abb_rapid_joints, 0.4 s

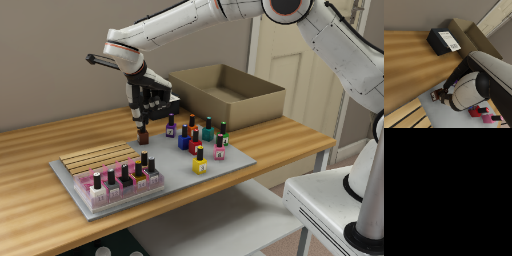R joints -49 43 73 -63 85 86, 594 421 88, 0 1 -100, 69 -72 -1, 3, tips 22 48 177, 23 82 179, 9 62 106, -14 57 93, -30 56 84. Torso joints 407. Camera -487 717 593, 83 -35 -43, -37 -93 4
MoveAbsJ [-49.4,43.0,73.4,-63.1,85.2,86.0], vmax, fine, tool0;
g_MoveTo 3.1;
Set_thumb [21.6,47.6,176.9];
Set_index [22.9,82.2,178.9];
Set_middle [9.0,62.0,105.6];
Set_ring [-13.8,56.7,93.4];
Set_little [-30.1,55.7,84.4];
Set_torso [406.9];

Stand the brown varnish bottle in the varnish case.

MoveAbsJ [-50.7,39.4,73.9,-63.8,88.8,83.0], vmax, fine, tool0;
g_MoveTo 0.3;
Set_thumb [22.3,56.2,174.3];
Set_index [23.8,73.3,175.8];
Set_middle [9.0,61.5,99.6];
Set_ring [-13.8,56.7,89.4];
Set_little [-29.7,56.2,80.3];
